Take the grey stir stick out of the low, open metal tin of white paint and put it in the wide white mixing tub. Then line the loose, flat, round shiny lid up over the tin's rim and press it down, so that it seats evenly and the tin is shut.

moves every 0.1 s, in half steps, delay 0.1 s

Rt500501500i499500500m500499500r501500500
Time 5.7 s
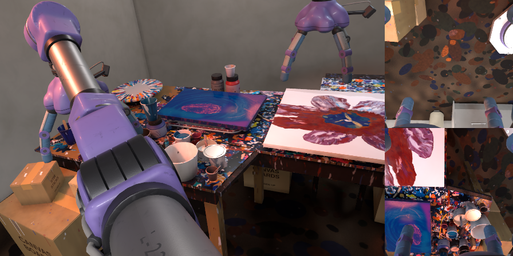C530 R582577447500600500407500464195t500390679i609500679m500609679r391500679 L429586393500600500593500536195t500610679i610500679m500390679r390500679

R498512504500498506500t500512500i488500500m500488500r512500500
R496528512498496514500
R490548520496492522500t500510500i489500500m500489500r511500500
R480566522496490528500t500506499i490500499m500490499r510500499
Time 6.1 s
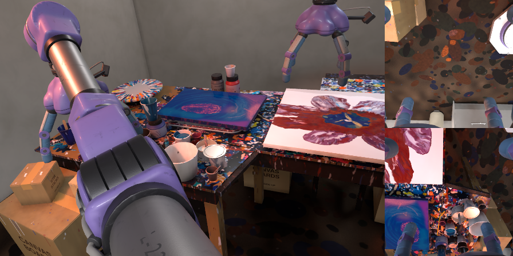C530 R581580449495600499407495462180t500400679i600500679m500600679r400500679 L429586393500600500593500536195t500610679i610500679m500390679r390500679

R472576522500490532500t500505500i489500500m500489500r511500500
R466576520502490534500t500505500i489500500m500489500r511500500
R458574515504490534500t500507500i488500500m500488500r512500500
R452574515508492534500t500508500i489500500m500489500r511500500
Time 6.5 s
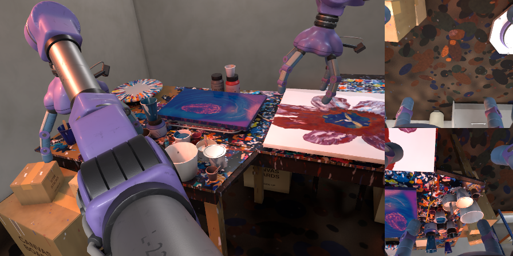C530 R574597453470595496416472455158t500408679i586500679m500586679r414500679 L429586393500600500593500536195t500610679i610500679m500390679r390500679

R448574517512494534500t500509500i489500500m500489500r511500500
R448572521514494534500t500509500i488500500m500488500r512500500
R446562521516494528500t500509500i488500500m500488500r512500500
R450546517514496514500t500509500i495500500m500495500r505500500
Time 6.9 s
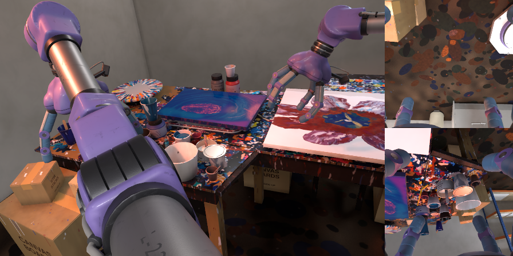C530 R563612457448586500427456447133t500419679i572500679m500572679r428500679 L429586393500600500593500536195t500610679i610500679m500390679r390500679

R450534513510498506500t500509500i495500500m500495500r505500500
R450528513506498500500t500509500i497500500m500497500r503500500
R448520515504500490500t500502500i495500500m500495500r505500500
R442512517502500484500t500502500i498500500m500498500r502500500
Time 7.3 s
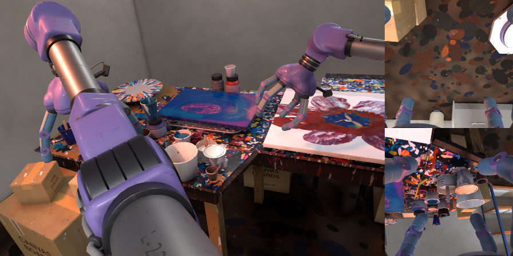C530 R553619460445584503431456443116t500430679i566500679m500566679r434500679 L429586393500600500593500536195t500610679i610500679m500390679r390500679

R436506519502502480500t500505499i494500499m500494499r506500499
R430504521502502476500t500501500i501500500m500501500r499500500
R420498521502502472500t500503500i497500500m500497500r503500500
R412496521502502470500t500502500i503500500m500503500r497500500
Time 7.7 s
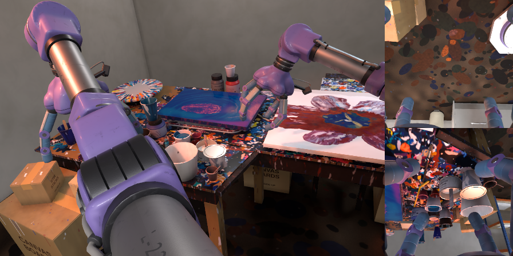C530 R539621464458591503425467443110t500433679i563500679m500563679r437500679 L429586393500600500593500536195t500610679i610500679m500390679r390500679

R404498517502502468500t500503500
R398504511500500468500i502500500r498500500
R394516503498498468500m500501500
R400528497498498468500
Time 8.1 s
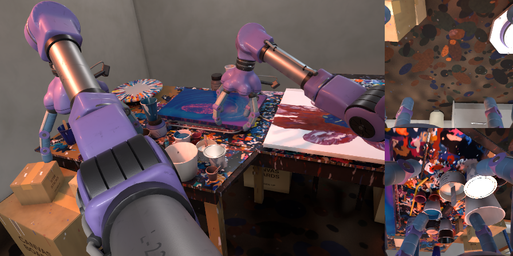C530 R519622467478598502420483443110t500435679i565500679m500565679r435500679 L429586393500600500593500536195t500610679i610500679m500390679r390500679

R412528491498500468500
R428520489500502472500
R458508493502500482500
R486502498
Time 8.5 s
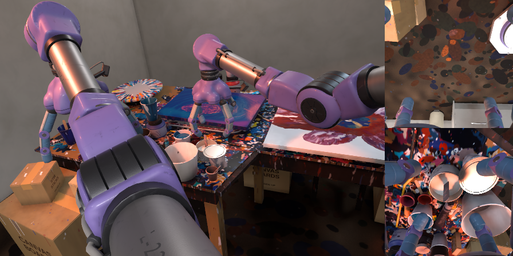C530 R502628465499600499418498442110t500435679i565500679m500565679r435500679 L429586393500600500593500536195t500610679i610500679m500390679r390500679

hold
hold
R490506506t500505500i495500500m500495500r505500500
R482512510t500512500i488500500m500488500r512500500
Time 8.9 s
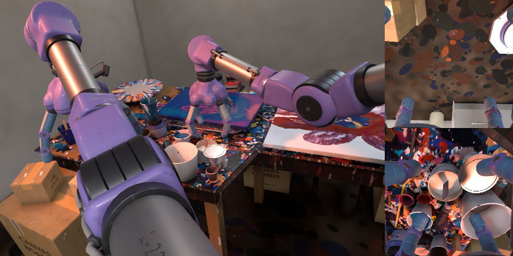C530 R502628465500600500419500442110t500435679i565500679m500565679r435500679 L429586393500600500593500536195t500610679i610500679m500390679r390500679

R474516510t500512500i488500500m500488500r512500500
R474520510502502500500t500512500i488500500m500488500r512500500
R478526510t500512500i488500500m500488500r512500500
R484530508t500512500i488500500m500488500r512500500
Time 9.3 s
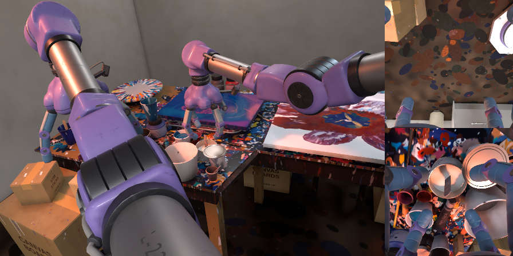C530 R497632467500600500418500443082t500450679i551500679m500552679r449500679 L429586393500600500593500536195t500610679i610500679m500390679r390500679

R492528504t500512500i488500500m500488500r512500500
R496526502t500512500i488500500m500488500r512500500
R498522502t500512500i488500500m500488500r512500500
R500516502t500505500i489500500m500488500r511500500
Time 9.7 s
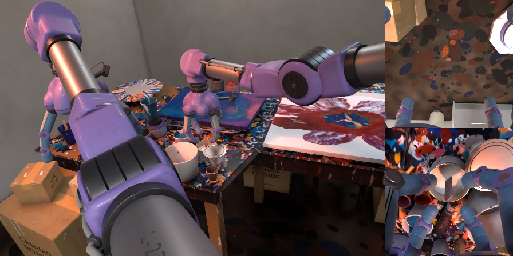C530 R495638468500600500418500443053t500465679i537500679m500538679r463500679 L429586393500600500593500536195t500610679i610500679m500390679r390500679

R500508500t500505500i494500500m500494500r506500500
R500504500t500501499i498500499m500498499r502500499
Rt500507497i493500496m500493496r507500496
Rt500501500i499500500m500499500r501500500
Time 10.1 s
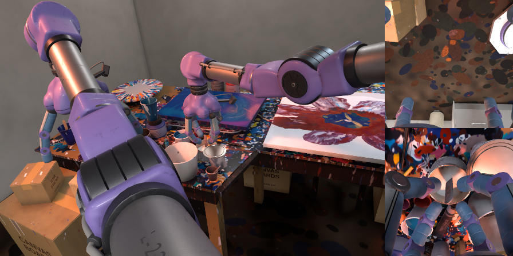C530 R495640468500600501418500443039t500471678i530500679m500529679r470500679 L429586393500600500593500536195t500610679i610500679m500390679r390500679

Rt500509501i496500499m500493500r504500499
Rt500510500m500493500
Rt500510500m500493500
Rt500511500m500493500
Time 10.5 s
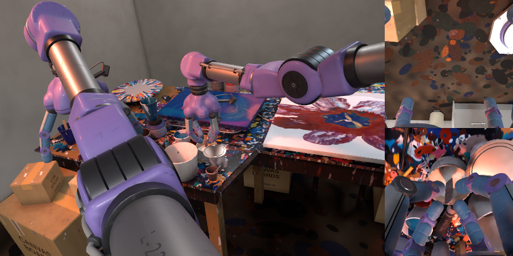C530 R495640468500600501418501443021t500481678i526500677m500522678r474500677 L429586393500600500593500536195t500610679i610500679m500390679r390500679

Rt500511499m500493500
Rt500512496m500493499
Rm500493499
Rm500492498
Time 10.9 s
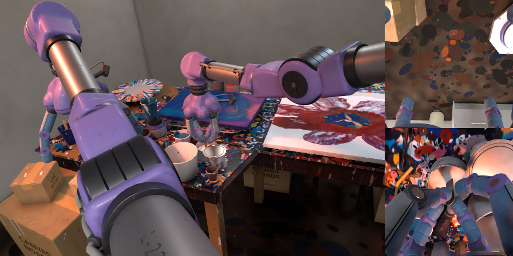C530 R495640468500600501418501443001t500494676i525500677m500515678r475500677 L429586393500600500593500536195t500610679i610500679m500390679r390500679

Rt500503499m500492498
Rt500504499m500492498
Rm500491497
Rt500505498m500488494
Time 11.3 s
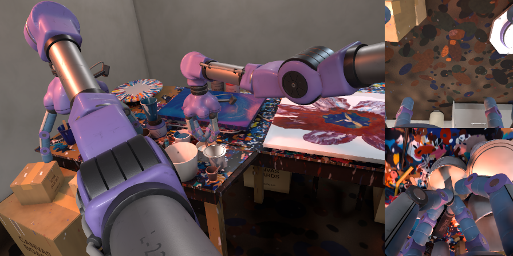C530 R495640468500600501418501443000t500495676i525500677m500512679r475500677 L429586393500600500593500536195t500610679i610500679m500390679r390500679

Rm500486491
R500498500t500506496
R500484500
R500464500
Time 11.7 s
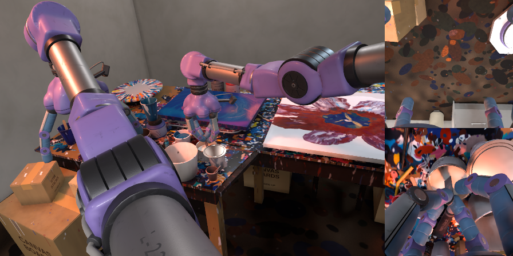C530 R495639468500600501418501443000t500495677i525500677m500511679r475500677 L429586393500600500593500536195t500610679i610500679m500390679r390500679

R500446500
R500432498
R492418492
R480414482
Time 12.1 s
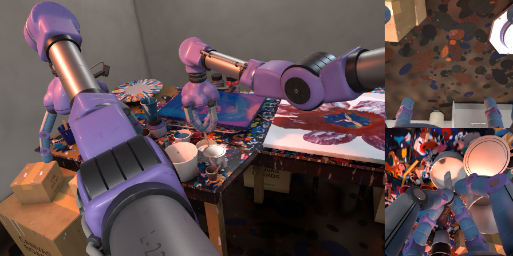C530 R495627467500600501418501443000t500495676i525500677m500511678r475500677 L429586393500600500593500536195t500610679i610500679m500390679r390500679

R458430463
R441454445
R429480435
R427502435
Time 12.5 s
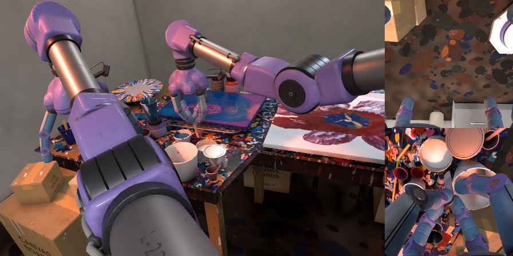C530 R485613459500600501418501443000t500495676i525500677m500511678r475500677 L429586393500600500593500536195t500610679i610500679m500390679r390500679

R439526443
R453542455
R474548474
R486542490
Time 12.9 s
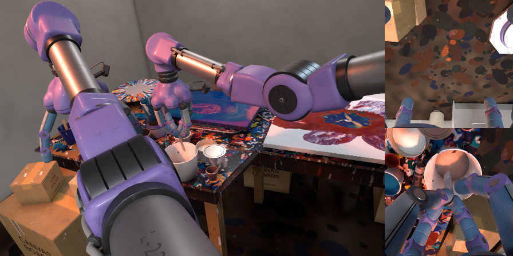C530 R473620448500600501418501443000t500495676i525500677m500511678r475500677 L429586393500600500593500536195t500610679i610500679m500390679r390500679

R496526498
hold
hold
hold
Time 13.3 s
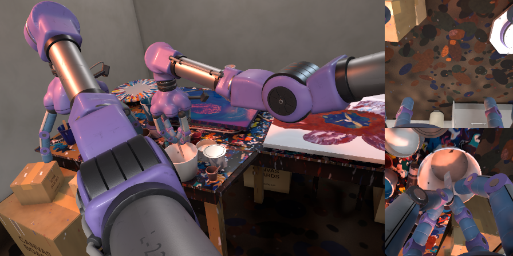C530 R472624447500600501418501443000t500495676i525500677m500511678r475500677 L429586393500600500593500536195t500610679i610500679m500390679r390500679

R500528502498500504500
R502556502496500506500
R504566502496500506500
R500556502496500508500
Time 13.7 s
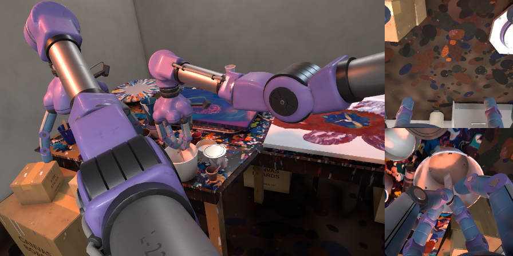C530 R472632447498600498418497443000t500495676i525500677m500511678r475500677 L429586393500600500593500536195t500610679i610500679m500390679r390500679

R500540500496500508500
R500526500496500506500
R500512500498500504500
hold
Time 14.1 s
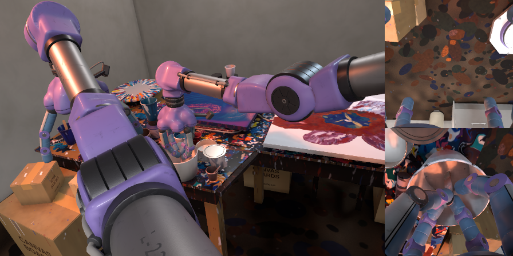C530 R472640447494600495418492443000t500495676i525500677m500511678r475500677 L429586393500600500593500536195t500610679i610500679m500390679r390500679

hold
R500492500t500502499m500490494
R500480500t500501500m500497498
R500464500t500499500i501500500m500501500r499500500
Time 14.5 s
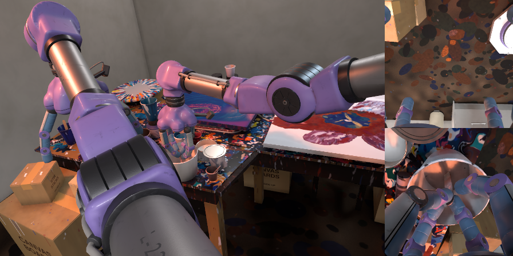C530 R472638447493600495418492443000t500494677i525500677m500511678r475500677 L429586393500600500593500536195t500610679i610500679m500390679r390500679

R508454500t500497500i504500500m500503500r496500500
R532456502502494498500t500495499i506500500m500505499r494500500
R560466505504486496500t500475501i518500501m500523499r482500501
R580482507504484496500t500468502i528500501m500531500r472500501
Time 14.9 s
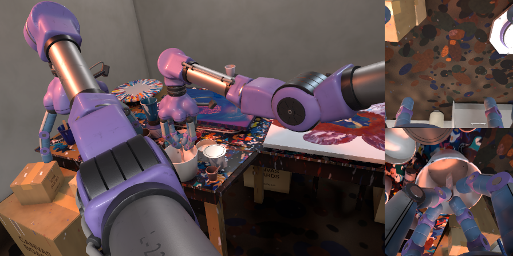C530 R477629447493600497420493440005t500490677i529500677m500515678r471500677 L429586393500600500593500536195t500610679i610500679m500390679r390500679

R586496507502484494500t500462502i537500501m500539501r463500501
R586504507502484494500t500469501i535500501m500536501r465500501
R576504507504482494500t500474500i521500500r479500500
R558512507504482494500i506500500m500513500r494500500
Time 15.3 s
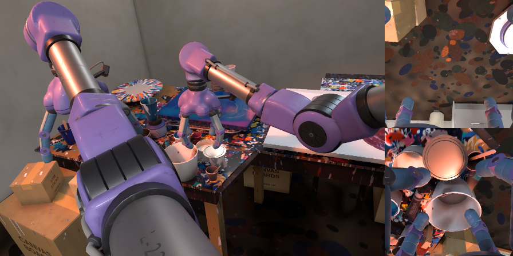C530 R494628449496600500428497431090t500447679i568500679m500557679r432500679 L429586393500600500593500536195t500610679i610500679m500390679r390500679

R538520504502486494500i496500500r504500500
R520516502502492496500i493500500r507500500
R508506500500496498500
hold
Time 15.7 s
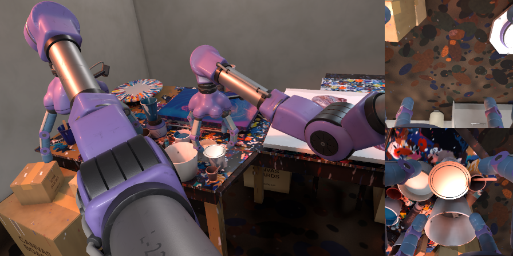C530 R502631450499600502434501425109t500435679i567500679m500564679r433500679 L429586393500600500593500536195t500610679i610500679m500390679r390500679

hold
R498518498t500505500i494500500m500495500r506500500
R498534498500498500500i490500500r510500500
R500546500t500505500i495500500m500495500r505500500
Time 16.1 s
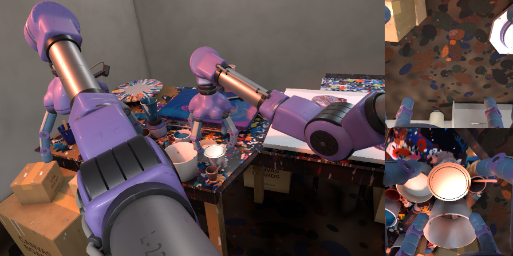C530 R502633450500600502435501424106t500437679i563500679m500563679r437500679 L429586393500600500593500536195t500610679i610500679m500390679r390500679

R500546500502498500500t500505500i495500500m500495500r505500500
R500538500t500505500i497500500m500495500r503500500
R500524500t500506499i490500498m500491498r510500498
R500512500t500502500i498500500m500498500r502500500
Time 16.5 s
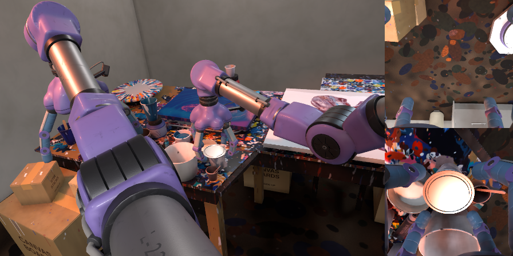C530 R502642450500600502436501424093t500444679i556500679m500557679r444500679 L429586393500600500593500536195t500610679i610500679m500390679r390500679

hold
Rm500502501
hold
Rt500506500i494500500m500494500r506500500
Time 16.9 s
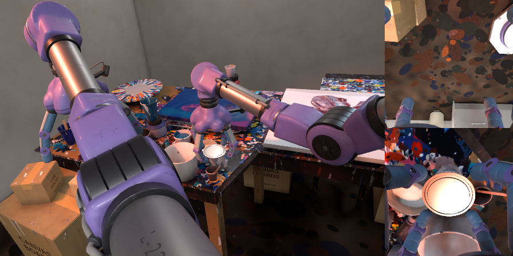C530 R502643450500600502436502424090t500445679i554500679m500555679r446500679 L429586393500600500593500536195t500610679i610500679m500390679r390500679

Rt500512500i488500500m500488500r512500500
Rt500512500i488500500m500488500r512500500
Rt500507500i493500500m500493500r507500500
Rt500501498i496500498m500496498r504500498
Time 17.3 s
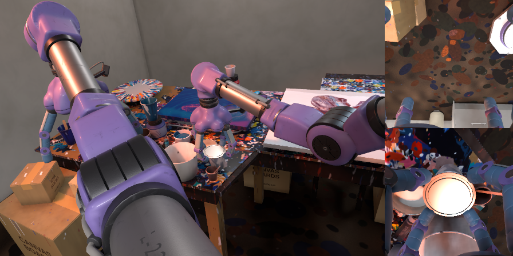C530 R502643450500600502436502424076t500453680i548500680m500549680r452500680 L429586393500600500593500536195t500610679i610500679m500390679r390500679

Rt500503498i493500497m500493497r507500497
R500500500
R500490500i494500498m500494498
R500476502500498500500r506500498
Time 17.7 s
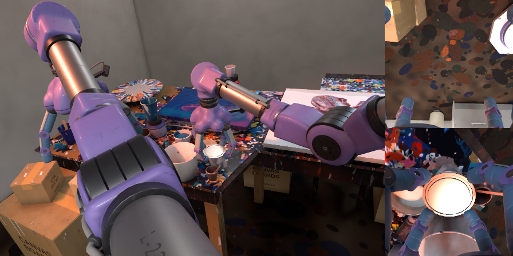C530 R502643450500600502436502424076t500452679i548500679m500548679r452500679 L429586393500600500593500536195t500610679i610500679m500390679r390500679

R498464506500488500500
R494460516500476500500
R486466538500470500500
R477478558500470500500
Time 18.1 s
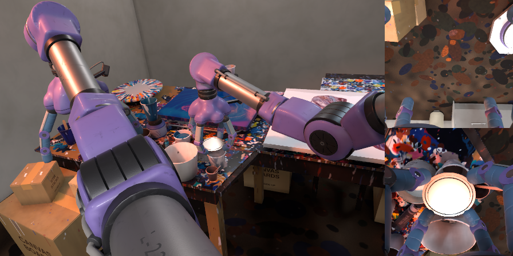C530 R501635452499600503445502416076t500452679i548500679m500548678r452500679 L429586393500600500593500536195t500610679i610500679m500390679r390500679

R477492564500470500500
R479500558500470500500
R485506544502470500500
R490510530502472502500
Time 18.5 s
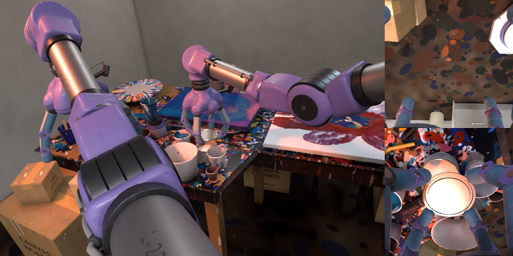C530 R496634464499600501466501406076t500452679i548500679m500548678r452500679 L429586393500600500593500536195t500610679i610500679m500390679r390500679

R496510514502482502500
hold
hold
R498502500502500500500
